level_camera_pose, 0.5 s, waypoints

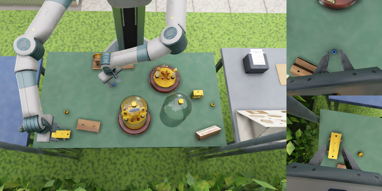R -438 1137 182, 0 100 0, 0 0 100, 62. L -148 1151 491, 0 100 0, -74 0 -67, 40. Base. Camera 1189, 3 94 34, 100 -3 0
R390784295500600500500500600062 L463788373500600500426500433040 B500500500

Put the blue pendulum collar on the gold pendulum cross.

L463793373
